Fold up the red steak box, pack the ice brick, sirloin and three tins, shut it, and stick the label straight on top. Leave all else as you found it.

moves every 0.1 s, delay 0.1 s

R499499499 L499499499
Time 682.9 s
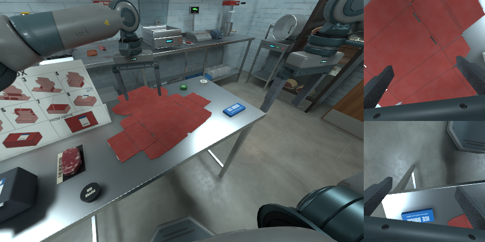C544 R593566337501600500404501473128e658528291 L463573364500600500404500473128e401519307 E485544

E510500
E533502
E559503
E573503
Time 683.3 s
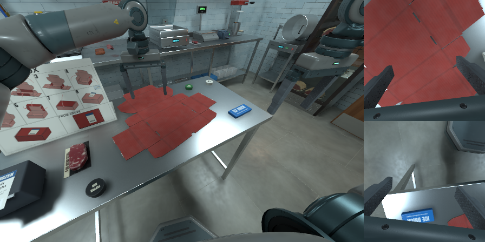C544 R601566330501600499402500480128e662528280 L473573367500600500402500480128e407519315 E489544

E565503
hold
hold
hold
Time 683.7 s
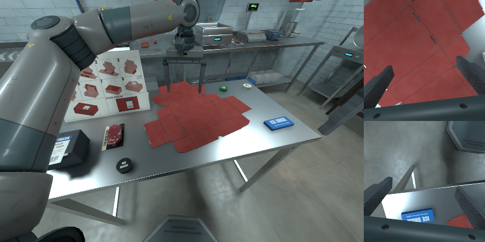C544 R623565304500600499400500505128e670528240 L509573371500600500400500505128e432519337 E504545

hold
hold
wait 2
R486508511500500500460e497493514 L511489474493497490460
R473518523500500500460e494485525 L522478450486494481460
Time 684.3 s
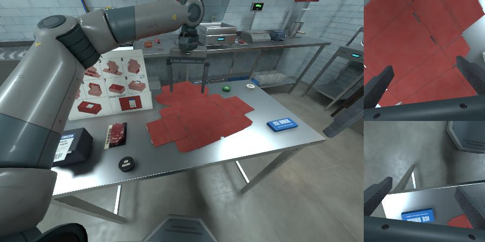C544 R624565302500600499400500506128e670528238 L511573371500600500400500506128e433518338 E504545

R461526533500500500460 L529467434480492475460
R457528537501500500460 L529460431476491473460
R456529538501500500460 L528452432473489474460
R457530538501500500460 L526446435470488475460e475517499
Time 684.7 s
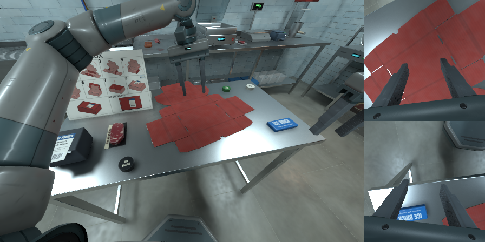C544 R613574313501600499400501507039e666520251 L521563351527594481404526495039e424523337 E504545

R457531538501500501461 L523439441467485476461
R457531538e475481552 L519434448464483477500
R456530538e472484554 L516431460462481478500
R456530539e470486555 L514430474460478480500
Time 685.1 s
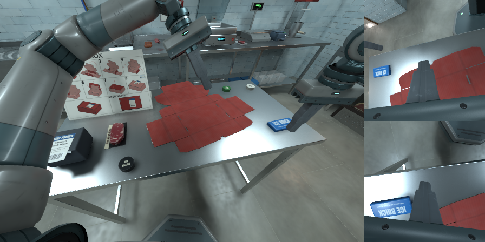C544 R599584325501600499400501507000e658513268 L529544333555573458417544467000e416528336 E504545

R456530539 L513434491459476483500
R456530539 L513438507458475485500
R457530539 L513446524459473487500
R457530539e462502553 L514454538459472489500
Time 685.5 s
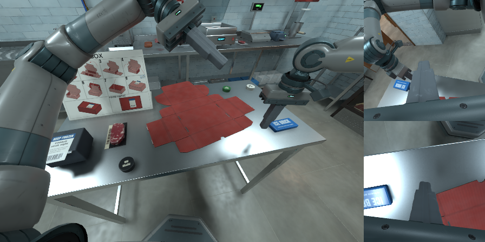C544 R587593336501600499400501506000e650511281 L533526330576544451435537433000e410533335 E504545

R457530538 L513463551459471490500e484515496
R459528536 L512471561460470491500
R470520526 L510480571460470492500
R483511515 L508488577460469493500
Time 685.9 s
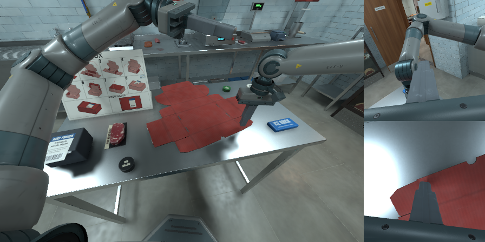C545 R574603348500600499400501507000e638511297 L538513344593515465464506407000e405537334 E504545

L506497581460469493500
R498500501 L504503581461469493500
L501510580461469492500
R499499500501500500500 L498517578461469492500
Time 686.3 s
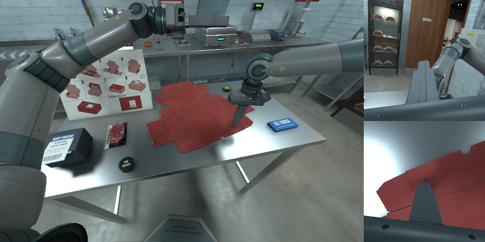C545 R570606352500600499400500506000e634512302 L540511369600498495495465406000e402538333 E504545

L496523574461469492500
R500499499 L494526567461469491500
L494530556462470490500
L493533546462471489500
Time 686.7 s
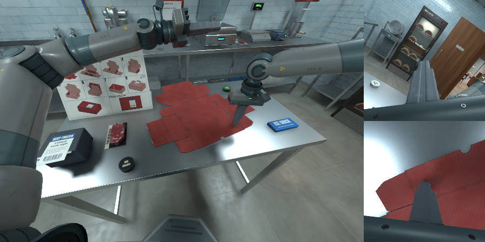C545 R569606352500600500400500506000e634512302 L540517394595494530517428432000e402531331 E504545

L493536535461472488500e518469499
L493539525460473487500e520473500
L493543513460474487500
L491547502460474487500
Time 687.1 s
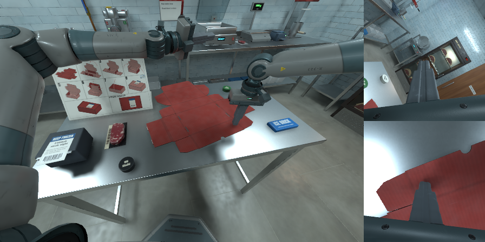C545 R570606352500600500400500506000e634512302 L538530408579503561518403481000e407520331 E504545

L488549492459474486500
L484551484459474486500
L478553479460474486500e510493501
L473555475460474487500e507496501
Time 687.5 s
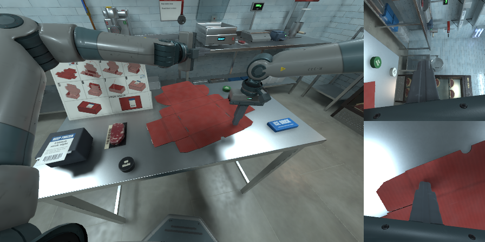C545 R569606352500600500400500506000e634512302 L534543407564519574502403523000e411517331 E504545

L466556473461472488500e502497500
L459557471461471489500
L451557471462470490500
L445556470463468491500
